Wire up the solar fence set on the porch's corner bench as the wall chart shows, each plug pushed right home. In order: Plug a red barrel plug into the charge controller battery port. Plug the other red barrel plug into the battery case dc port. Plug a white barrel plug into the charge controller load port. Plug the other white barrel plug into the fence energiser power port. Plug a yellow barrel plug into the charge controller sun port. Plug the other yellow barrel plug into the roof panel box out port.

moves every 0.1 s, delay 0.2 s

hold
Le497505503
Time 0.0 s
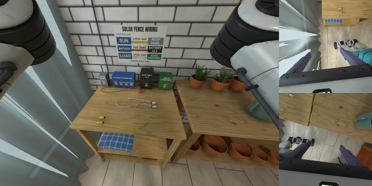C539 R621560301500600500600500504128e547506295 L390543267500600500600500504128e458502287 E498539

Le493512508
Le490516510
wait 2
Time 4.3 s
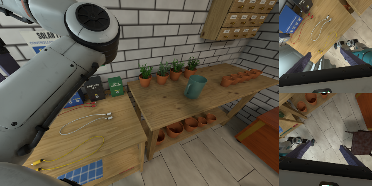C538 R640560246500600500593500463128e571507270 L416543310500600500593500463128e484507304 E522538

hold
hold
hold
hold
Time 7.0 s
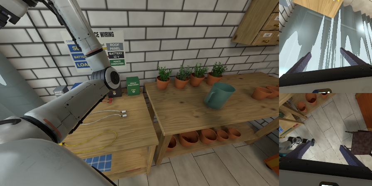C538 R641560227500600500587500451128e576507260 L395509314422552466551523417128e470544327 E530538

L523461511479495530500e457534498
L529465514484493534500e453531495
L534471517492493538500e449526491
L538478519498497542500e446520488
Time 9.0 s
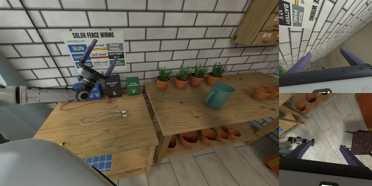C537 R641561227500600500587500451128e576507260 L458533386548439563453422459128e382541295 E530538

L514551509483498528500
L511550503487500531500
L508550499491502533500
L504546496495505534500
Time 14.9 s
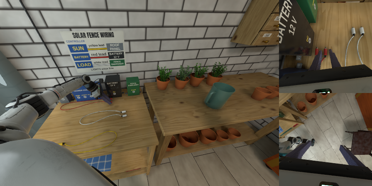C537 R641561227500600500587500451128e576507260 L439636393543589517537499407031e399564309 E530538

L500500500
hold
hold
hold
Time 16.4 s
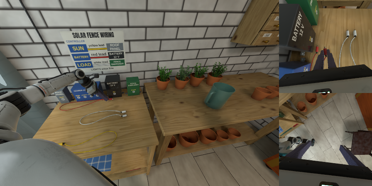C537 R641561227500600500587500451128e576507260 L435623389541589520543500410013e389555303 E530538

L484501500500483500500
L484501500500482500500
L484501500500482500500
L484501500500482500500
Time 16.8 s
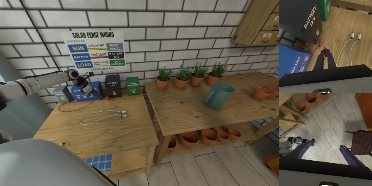C537 R641561227500600500587500451128e576507260 L428621388535589529565500424013e383545297 E530538

L483501500500482500500
L483501500500482500500
L483501500500482500500
L483501500500483500500
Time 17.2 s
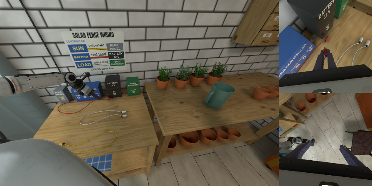C537 R641561227500600500587500451128e576507260 L420621388525589538584500445013e381537294 E530538

L483501500500483500500
L483502499500482500500
L483501499500481500500
L483501499500482500500
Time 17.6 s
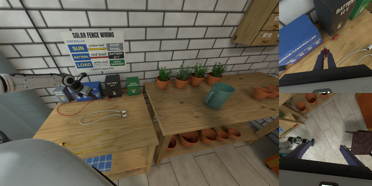C537 R641561227500600500587500451128e576507260 L413622388514589544595500470013e381532293 E530538

L483501499500482500500
L483502499500482500500
L485505503500484500500
L486509507500487500500
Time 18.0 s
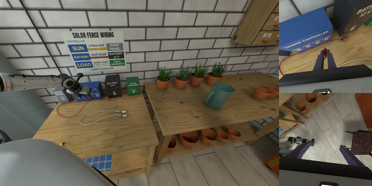C537 R641561227500600500587500451128e576507260 L405622387501589546600500498013e381530292 E530538

L491511509500492500500
L496509509
L498505505
hold
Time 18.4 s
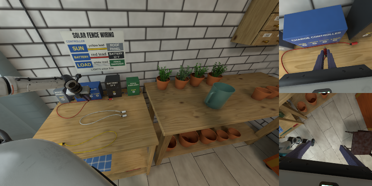C538 R641561227500600500587500451128e576507260 L399626390493589545599499517013e381536294 E530538

hold
L500500500500499500500
hold
hold
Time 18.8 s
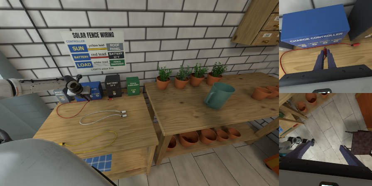C537 R641561227500600500587500451128e576507260 L399627391492589545598500517013e381538295 E530538

hold
L501499505
L502499509
L501500510
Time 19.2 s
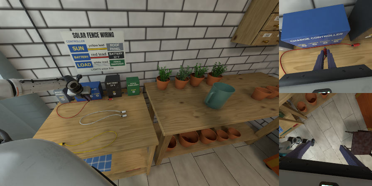C537 R641561227500600500587500451128e576507260 L399627391492589545598500518013e381538295 E530538

L499500510500500501500
L499499511
L499500510
L498499511
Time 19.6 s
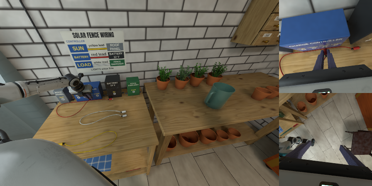C537 R641561227500600500587500451128e576507260 L399627396492589545598500518013e383544296 E530538

L497500512
L497500511
L498500508
hold
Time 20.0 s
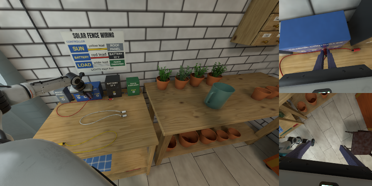C537 R641561227500600500587500451128e576507261 L399627398492590543598500518013e384549299 E530538

hold
L499499505
L499499502
L500499500
L501499498
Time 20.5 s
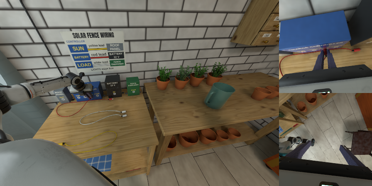C537 R641561227500600500587500451128e576507260 L399627398492590544598500518013e385549298 E530538

L501499498
hold
hold
L501499498499500500516
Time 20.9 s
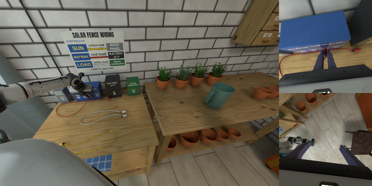C538 R641561226500600500587500451128e576507260 L399627397491589545598500518013e384547297 E530538

hold
hold
hold
hold
hold
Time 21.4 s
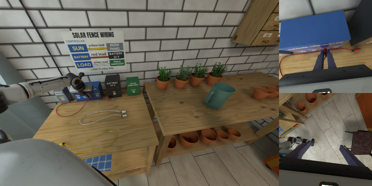C538 R641561226500600500587500451128e576507260 L399627398491589545598500518013e384548297 E530538

hold
hold
hold
L500494497500500499500
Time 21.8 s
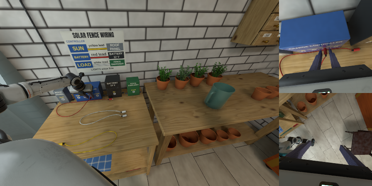C538 R641561227500600500587500451128e576507260 L399627397491589545598500518029e384547297 E530538

L501488494501499499497
L506482492503497500500
L512481492505494501500
L516489496507490502500
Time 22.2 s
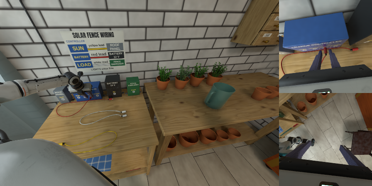C537 R641561227500600500587500451128e576507260 L399623395491589546598499520029e383544296 E530538

L520499502509488503493
L522503505510486503500
L522504506509485503500
L521505508508485504500e521543516
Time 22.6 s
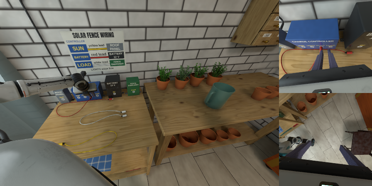C537 R641561227500600500587500451128e576507260 L407619395480582554594500535019e382542296 E530538

L521507509508484504500e528542519
L520509511507483504500
L519511512505483504500
L518510511503485503500
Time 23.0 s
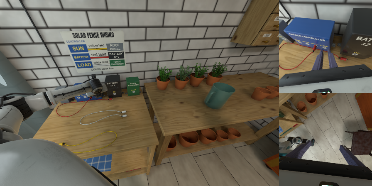C537 R641561227500600500587500451128e576507260 L417622398462574556582499557019e391560303 E530538

L516508509503488503500
L510506506502492502500
L506503503501495501500
L502501501
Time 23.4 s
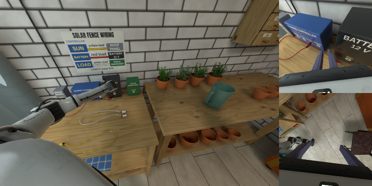C537 R641561227500600500587500451128e576507260 L424626403448569550569499573019e409574311 E530538

hold
L500501500
hold
hold
hold
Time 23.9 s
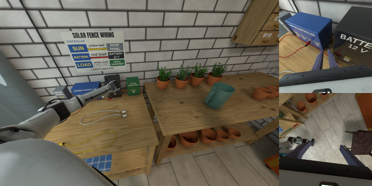C537 R641561227500600500587500451128e576507260 L425627403446569548566500575019e414576313 E530538

hold
L499505502
L499511504500500501500
L500515504
L500516505
L499515503
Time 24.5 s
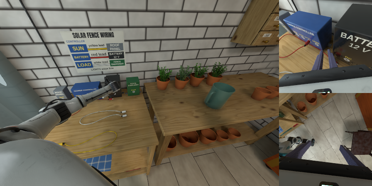C537 R641561227500600500587500451128e576507260 L425629404445568548566500575019e415577313 E530538

L500511501
L501506500
hold
hold
